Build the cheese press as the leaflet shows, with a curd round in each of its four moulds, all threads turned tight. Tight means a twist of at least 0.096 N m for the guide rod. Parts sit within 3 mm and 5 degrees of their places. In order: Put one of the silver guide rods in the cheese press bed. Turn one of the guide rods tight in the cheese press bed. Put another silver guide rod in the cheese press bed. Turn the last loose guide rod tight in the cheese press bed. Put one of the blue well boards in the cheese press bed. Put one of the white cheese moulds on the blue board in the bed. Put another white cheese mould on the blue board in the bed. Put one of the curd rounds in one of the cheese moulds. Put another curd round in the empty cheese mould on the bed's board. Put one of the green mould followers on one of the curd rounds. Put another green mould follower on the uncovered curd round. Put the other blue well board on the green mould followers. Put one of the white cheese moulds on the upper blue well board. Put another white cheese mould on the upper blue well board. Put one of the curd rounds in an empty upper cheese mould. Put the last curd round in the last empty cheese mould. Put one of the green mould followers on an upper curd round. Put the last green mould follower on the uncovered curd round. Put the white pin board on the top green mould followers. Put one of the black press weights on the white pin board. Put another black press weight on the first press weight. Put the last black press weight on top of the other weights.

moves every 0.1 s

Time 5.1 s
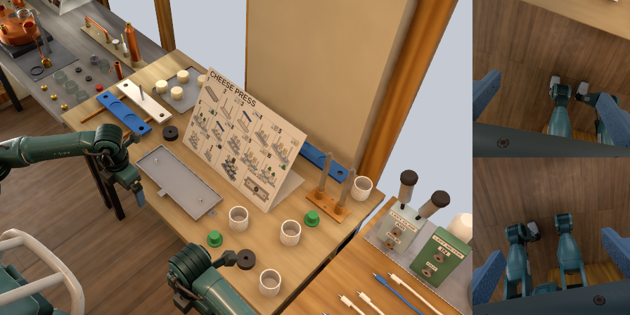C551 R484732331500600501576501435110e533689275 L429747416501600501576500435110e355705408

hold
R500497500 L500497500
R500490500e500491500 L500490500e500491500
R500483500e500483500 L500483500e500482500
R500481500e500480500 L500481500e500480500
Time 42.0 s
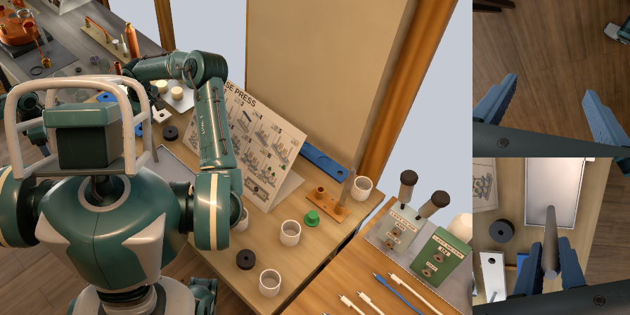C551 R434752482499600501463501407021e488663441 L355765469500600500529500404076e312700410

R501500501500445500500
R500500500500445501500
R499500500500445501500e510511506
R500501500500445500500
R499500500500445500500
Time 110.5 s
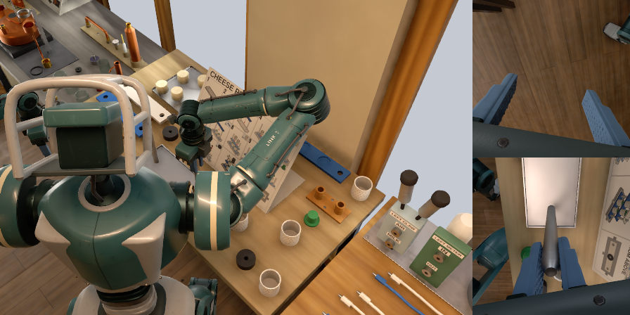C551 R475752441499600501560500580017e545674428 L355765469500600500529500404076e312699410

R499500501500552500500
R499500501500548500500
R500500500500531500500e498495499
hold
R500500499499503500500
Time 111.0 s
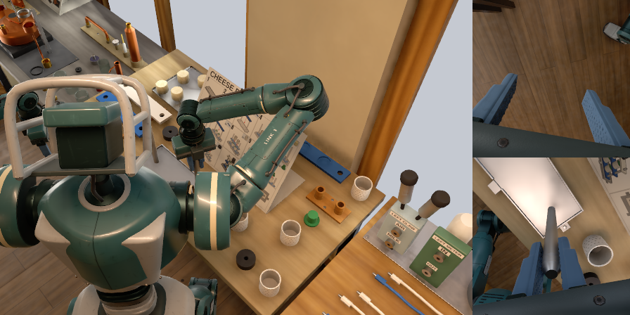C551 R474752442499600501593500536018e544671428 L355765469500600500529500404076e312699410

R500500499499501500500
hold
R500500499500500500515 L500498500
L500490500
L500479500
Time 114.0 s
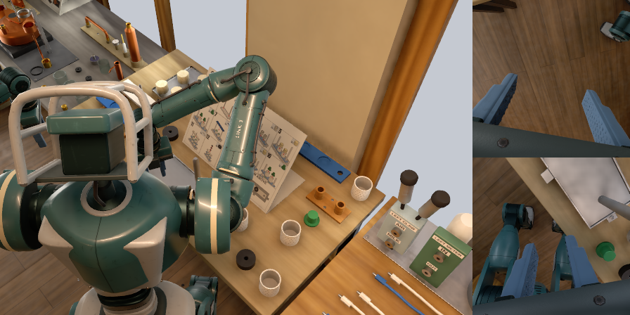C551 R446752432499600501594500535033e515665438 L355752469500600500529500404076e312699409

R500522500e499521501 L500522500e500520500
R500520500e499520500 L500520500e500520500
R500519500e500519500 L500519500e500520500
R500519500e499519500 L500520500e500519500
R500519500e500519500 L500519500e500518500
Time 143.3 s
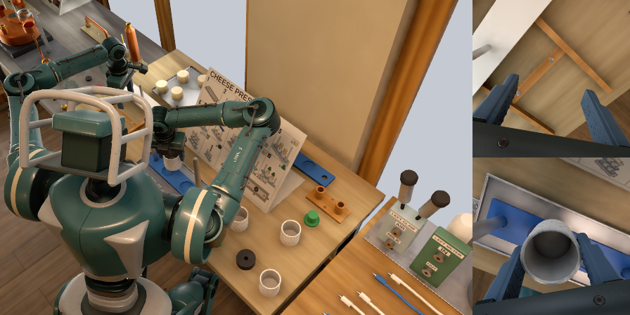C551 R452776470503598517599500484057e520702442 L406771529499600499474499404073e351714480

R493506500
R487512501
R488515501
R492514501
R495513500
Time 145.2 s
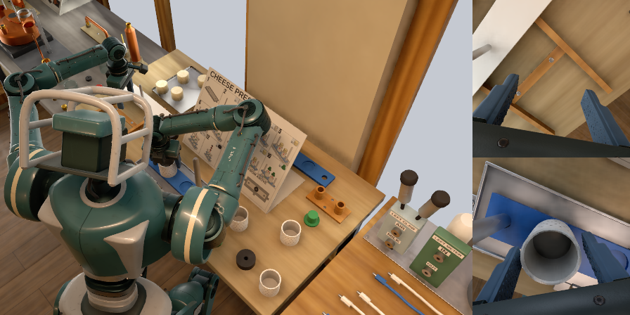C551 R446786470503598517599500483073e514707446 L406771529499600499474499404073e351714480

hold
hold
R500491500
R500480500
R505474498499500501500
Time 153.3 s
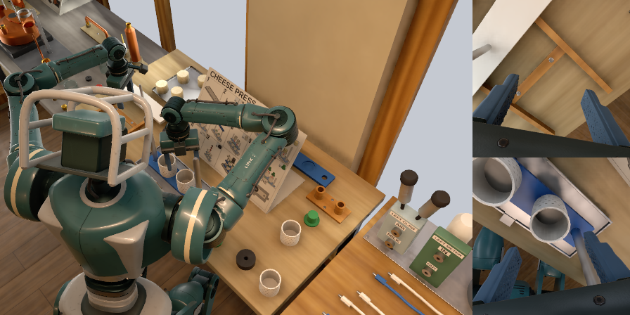C551 R463766454502599488599500517073e532703435 L406771529499600499474499404073e351714480

R500466502505486501500
R500465502506485501500
R500466502506485502500
R500471501504486502500
R500476501503489502500
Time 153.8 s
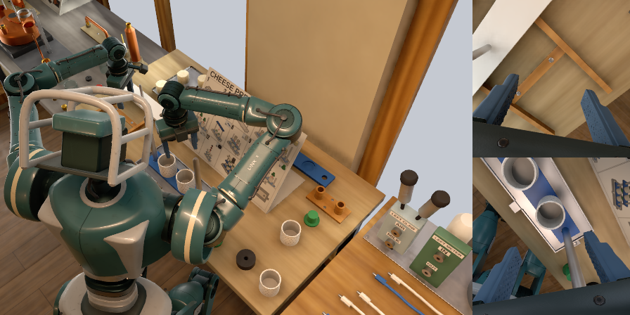C551 R463748454501600498590500543073e533696431 L406771529499600499474499404073e351714480

R499484501502493501500
hold
hold
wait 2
B500500499
B502503492
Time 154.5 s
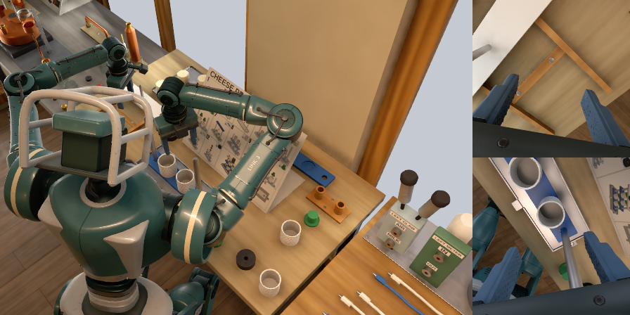C551 R463745454500600500589500546073e533695430 L406771529499600499473499404073e351714480

B507507480
R500500501 B512512465
B516516452
B520519441
B523521433
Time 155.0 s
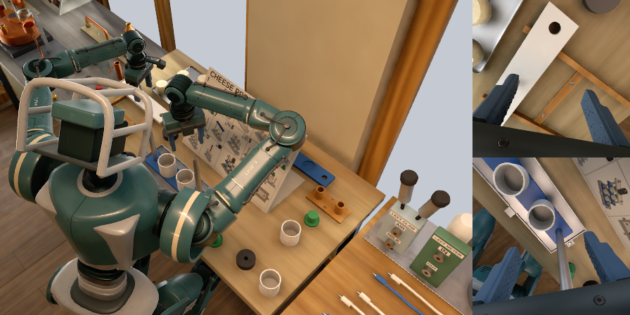C551 R469745457500600500594500533073e535695423 L423771540499600499460499408073e362714498

B524523429
B524523428
B524522429
B522520435
B519518444
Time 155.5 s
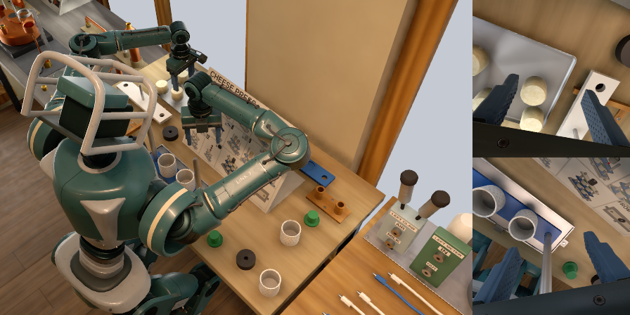C551 R481745460500600500600500507073e536695409 L459771552499600499437498422073e389714528

B515515455
B511511467
B506506481
hold
hold
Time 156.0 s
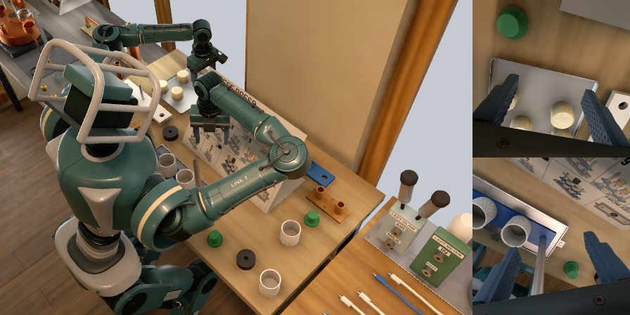C551 R486745460500600500600500496073e535695404 L473771554498600499429498429073e401714537

hold
hold
hold
R506504492500501500478 L490503504499500498491
R512509483500502500500 L479507509497500497500
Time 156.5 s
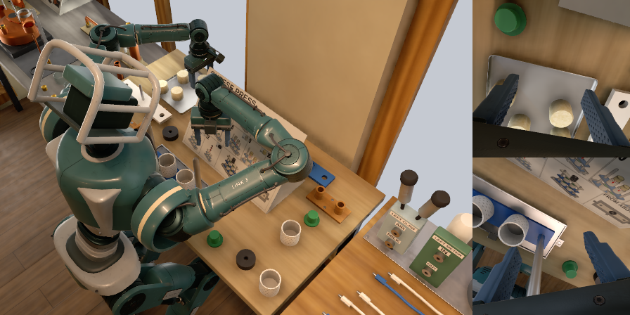C551 R487747458500600500600500495068e536695402 L470772555500600498429499429069e399714538

R519513474500504500500 L469512514495500495500
R524516467500505500500 L462514516494500494500
R526518464500505500500 L458515517494501493500
R526519463500505500500 L459515517494501493500
R527519463499505500500e504517449 L466515515495500495500e468507497
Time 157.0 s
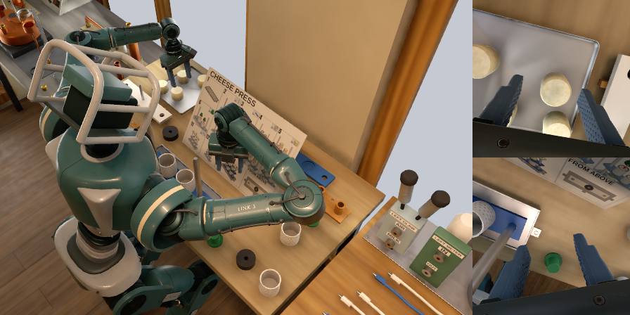C551 R501756440500600500599500486051e542704380 L449780564512599488429500430064e377721539

R527519463499505500500e499517448 L475512511496500496500e479504497
R527518464500505500500 L487506506
R526518464500505500500 L495503502
R526519464499505500500
R525518465499505499500
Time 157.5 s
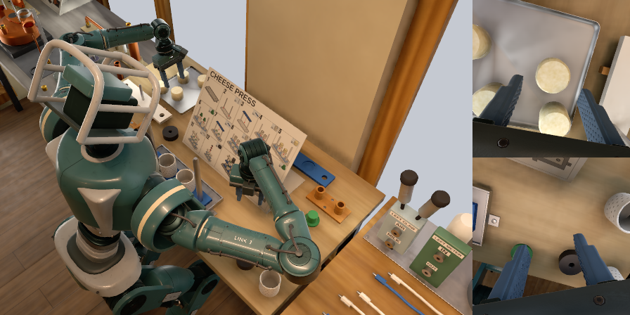C551 R516766420499600500597501477051e538715350 L444782566515598485428500430064e371722538

R521515471500504499500
R516511478500503500500
R509506489
R503502497
hold
hold
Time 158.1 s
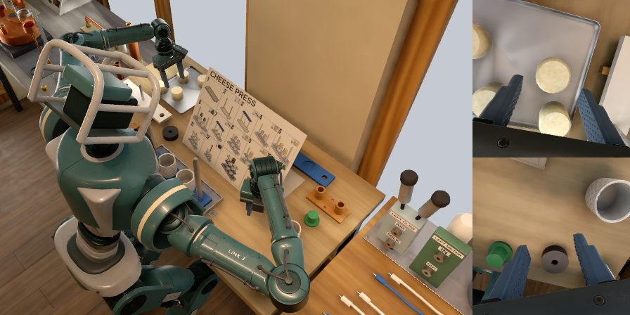C551 R521771412500600500596500473051e532721337 L444782566514598485429500430064e371722538

L501512497
L502524495
L502526495
L502519497
L502510498
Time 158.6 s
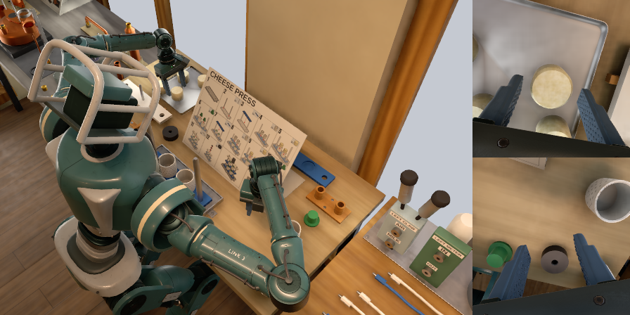C551 R521770412500600500596500473051e532721338 L445792564514598485428500430064e372725538

hold
L500500500
hold
L500500500500500500497
L500500500500500500496
hold
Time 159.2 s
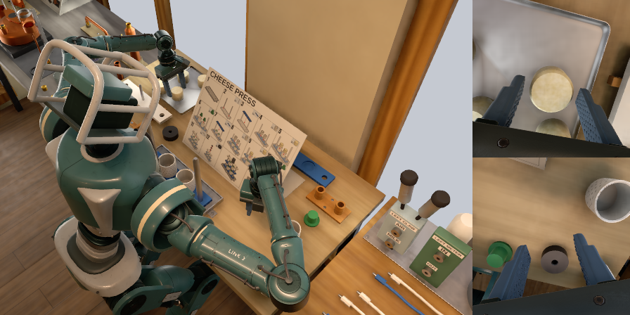C551 R521770412500600500596500473051e532721338 L445793564514598485428500430060e372726538

L500500500500500500497
hold
L500500500500500500497
hold
L500500500500500500497
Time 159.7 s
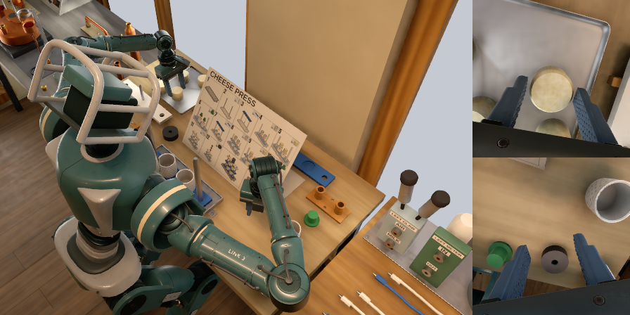C551 R521770412500600500596500473051e532721338 L445793564514598485428500430051e372726538

hold
L500500500500500500497
hold
L500500500500500500497
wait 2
L500499500
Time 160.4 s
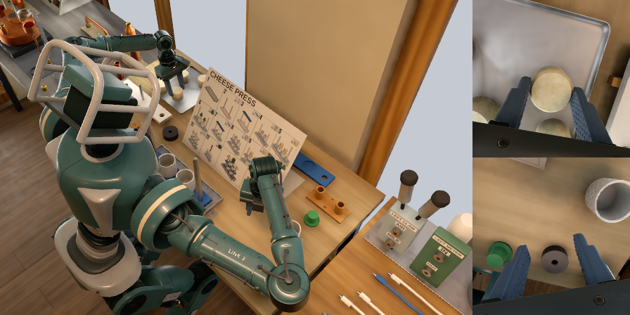C551 R521770412500600500596500473051e532721338 L445793564514598485428500430046e372726538

L500492500
L501484498
L502478488500500500497
L503474477500499500496
L503473465500499500508e489487497
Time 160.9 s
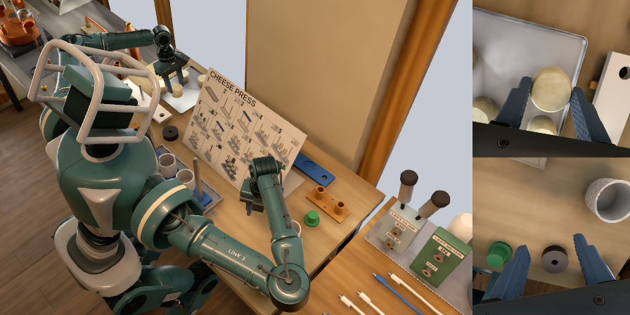C551 R521770412500600500596500473051e532721338 L446782557515598486429501429045e370723538

L505474456499499500500
L506477452499499500500
L506479450499499500500
L506481449499498500500
L507482450
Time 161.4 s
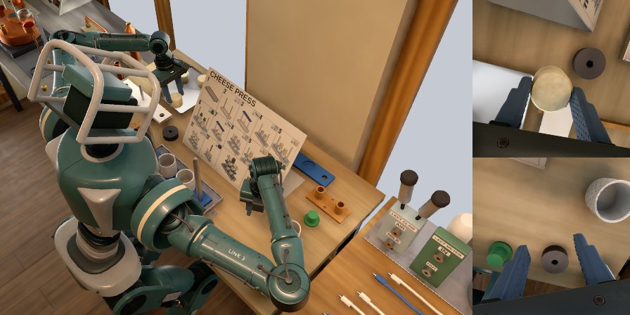C551 R521770412500600500596500473051e532721338 L450771530515598486431501427045e366718536

L508483450500499500500
L509484449500499501500e516489503
L510486449499499501500e521487503
L511487448499499500500e525485502
L511489449500498500500
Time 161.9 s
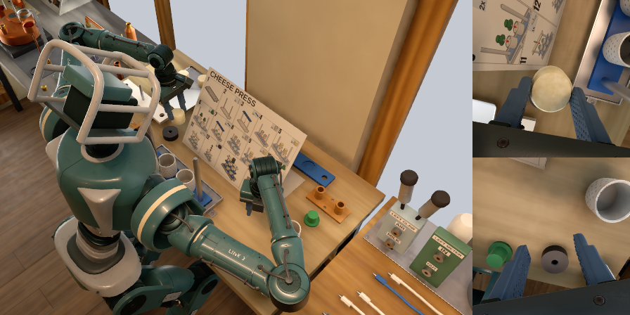C551 R521771412500600500596500473051e532721338 L455763502515598487433500426045e376712538

L511490449500498500500
L511492448
L510495448499499500500
L509499448499498500500e545483491
L508504448
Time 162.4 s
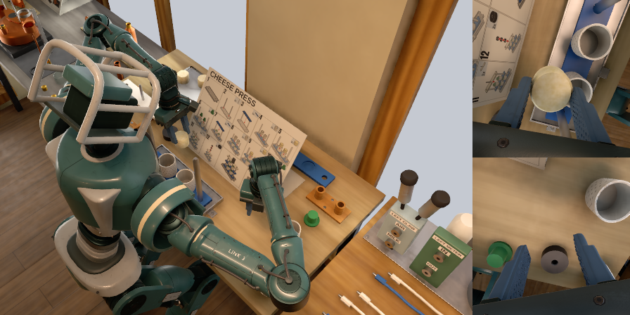C551 R521770412500600500596500473051e532721338 L461760474516598487435500424045e398704536

L506511450500499500500
L505517453
L502521463500499499500
L500520474
L500512487
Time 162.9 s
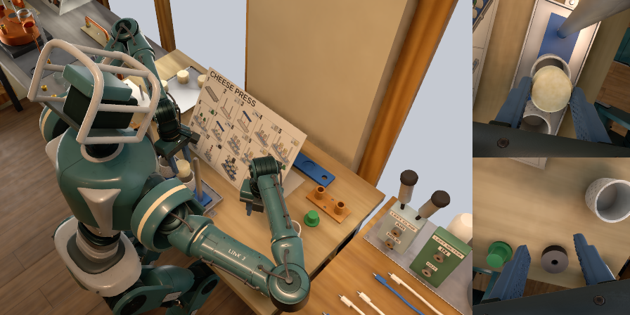C551 R521770412500600500596500473051e532721338 L462769453516598487436501423045e422702527

L500504496
hold
hold
L503508500
L506516500e507506498
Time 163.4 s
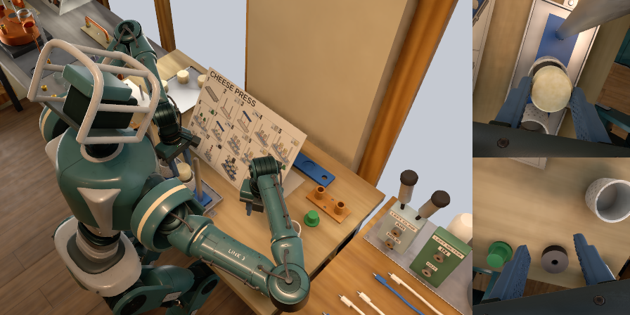C551 R521770412500600500596500473051e532721338 L463772453516598487436500423045e423703527

L504517500
L501515500
L500512500
L500509500
L500505500
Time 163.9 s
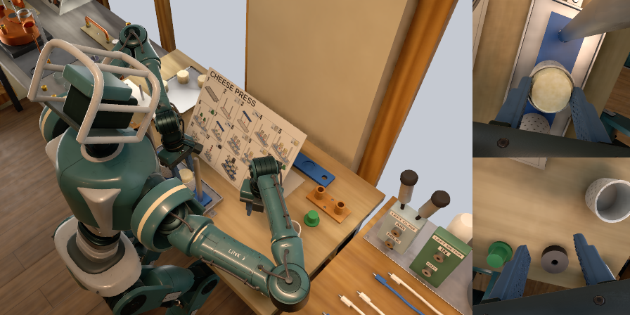C551 R521770412500600500596500473051e532721338 L464779453516598487436500423045e426707526

hold
hold
L500500500500500500519
hold
hold
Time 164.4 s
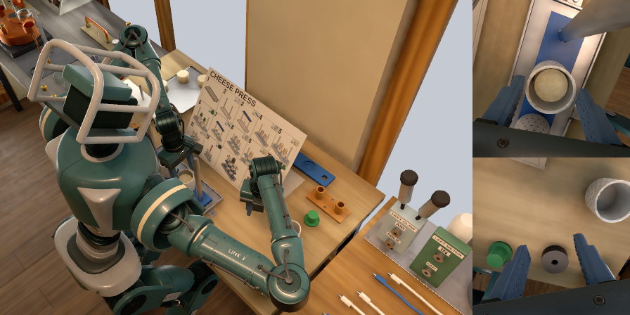C551 R521770412500600500596500473051e532721338 L464779453516598487436500423064e426707526

hold
L500498500
L500487503500499501500
L501475508501498501500
L501468521502496503500
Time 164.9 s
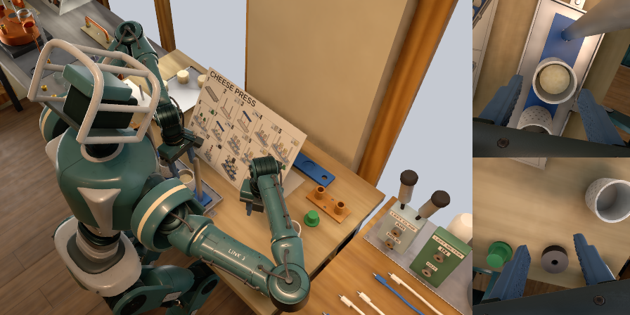C551 R521770412500600500596500473051e532721338 L464772455515598488438500422064e424704527

L499467534503494505500
L496475545503493505500
L493485551503494504500
L490495554502496503500e456504513
L488503554502497503500
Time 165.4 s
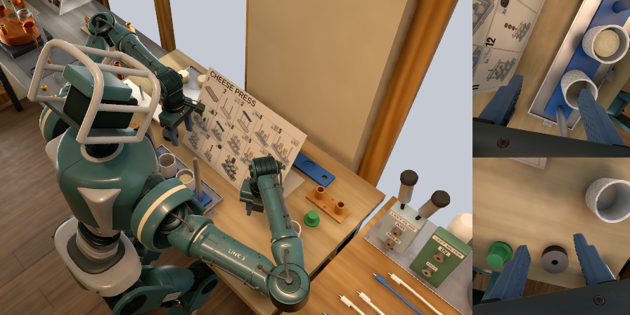C551 R521771412500600500596500473051e532721338 L461763482509599494446500416064e403701534

L487508554502497502500
L486511554
L484511553501499501500
L483511553501498502500e463512501
L483511552502498502500e468510499
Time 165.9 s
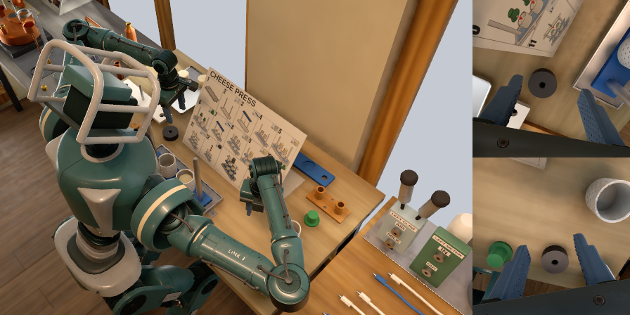C551 R521770412500600500596500473051e532721338 L452768511506600496449499414064e380710538

L483511552502498502500e471510498
L483511551501498502500e476509497
L483511552501498501500
L482510552502498501500
L482511552502498502500
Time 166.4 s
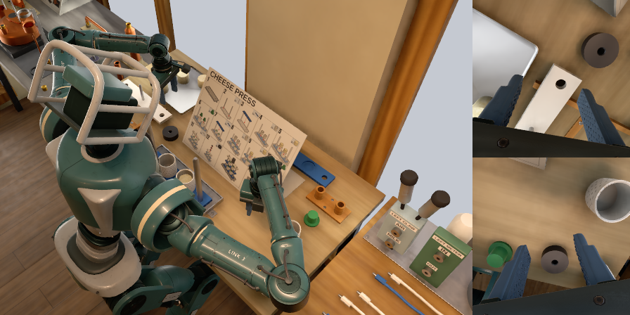C551 R521770412500600500596500473051e532721338 L442774540503600498453500412064e366715536

L482511552501498502500
L482511551501498501500
L482512551502498501500e499501500
L483511550502498501500
L486509543502498501500
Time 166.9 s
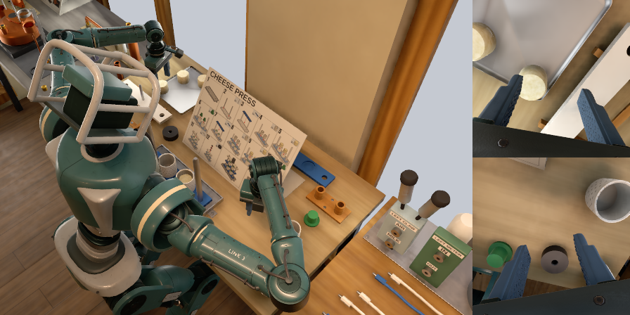C551 R521770412500600500596500473051e532721338 L432780567501600499456500410064e364718536

L489508533
L495504518
hold
L501500500
hold
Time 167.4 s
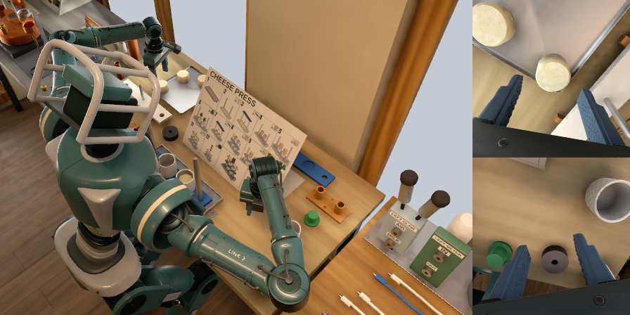C551 R521770412500600500596500473051e532721338 L430782574500600500456500410064e365719536

L500502500
L500513499
L500524498
L499525498
L500519500
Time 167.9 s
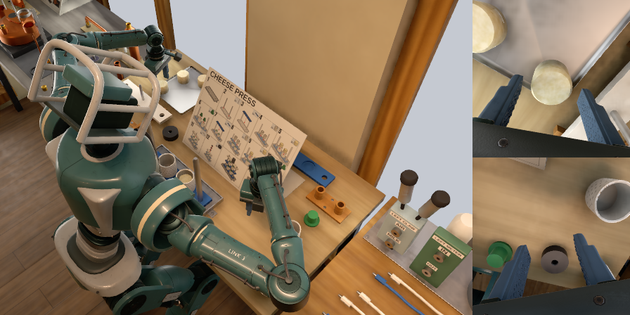C551 R521770412500600500596500473051e532721338 L430791573500600500456500410064e366721536

L500510500
L500503500
hold
hold
L500500500500499500497
L500500500500499500496
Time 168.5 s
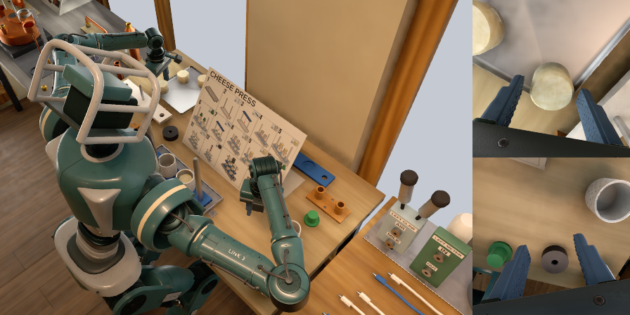C551 R521770412500600500596500473051e532721338 L430793573500600500457500410060e366722537

hold
L500500500500500500497
hold
L500500500500500500497
hold
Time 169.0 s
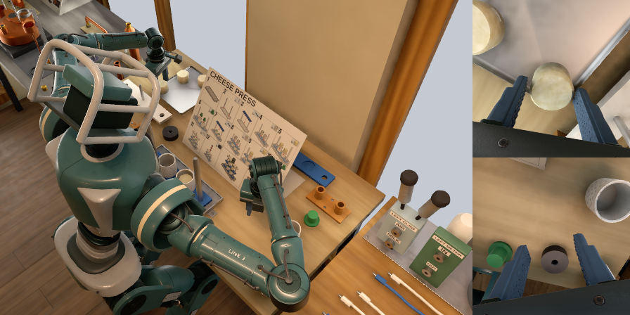C551 R521770412500600500596500473051e532721338 L430793573500600500457500410054e366722537

L500500500500500500497
hold
L500500500500500500497
hold
L500500500500500500497
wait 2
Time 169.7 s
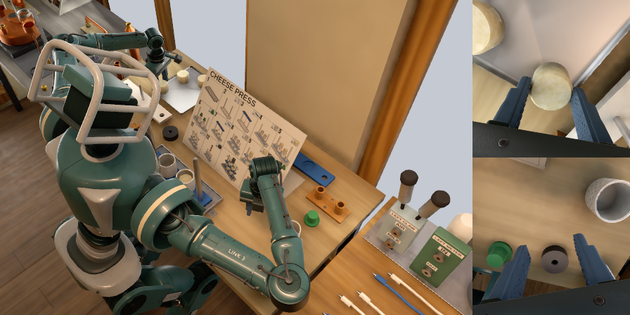C551 R521770412500600500596500473051e532721338 L430793573500600500457500410047e366722537

L500496500
L500488500
L503479493
L507473482500499500497
L511472470500499500496e496488498
